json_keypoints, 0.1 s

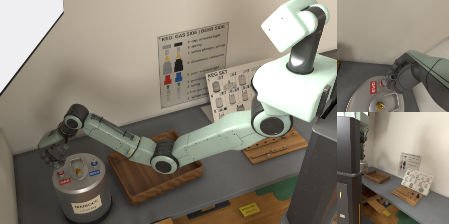R 736 384 1084, -1 0 -100, 89 46 -1, 18, tips 19 35 149, 31 74 150, 8 71 150, -13 51 67. Base. Camera -234 819 2115, 51 -58 -64, -76 -64 -3
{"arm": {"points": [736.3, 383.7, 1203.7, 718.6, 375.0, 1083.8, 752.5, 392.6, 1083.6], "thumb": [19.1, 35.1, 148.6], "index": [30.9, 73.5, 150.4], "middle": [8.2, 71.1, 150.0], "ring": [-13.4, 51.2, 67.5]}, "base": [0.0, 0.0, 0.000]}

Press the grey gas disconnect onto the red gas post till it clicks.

{"arm": {"points": [736.2, 383.1, 1199.6, 725.5, 378.0, 1079.6, 746.1, 388.7, 1079.5], "thumb": [21.8, 55.9, 142.7], "index": [28.6, 60.4, 146.1], "middle": [7.6, 62.2, 145.8], "ring": [-13.3, 50.7, 67.7]}, "base": [0.2, 0.0, 0.000]}
